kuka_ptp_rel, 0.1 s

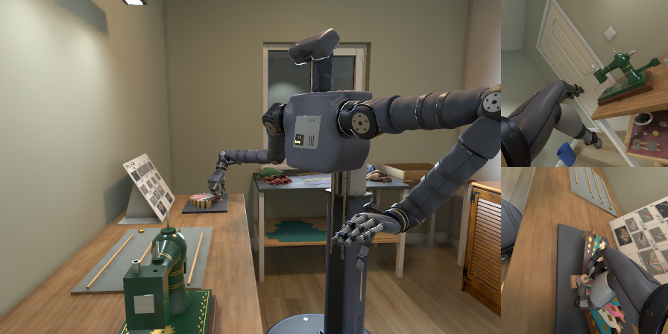R joints -44 38 66 74 89 -89 -89, 126 -655 47, -4 -1 -100, 87 49 -4, 23, tips 16 22 106, 16 76 106, 7 44 73, -10 40 64, -21 38 58. L joints -14 98 -66 132 -77 -77 145, 337 379 152, 72 0 -70, -70 0 -72, 96, tips 15 12 123, 21 -106 124, 4 -106 125, -13 -107 122, -28 -104 102. Torso joints 710. Base. Camera 900 829 459, -54 -83 -16, -83 55 -1

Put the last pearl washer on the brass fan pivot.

R: GRIP(23.9)
R: SET_index({index_x -0.2, index_y -0.5, index_z 1.3})
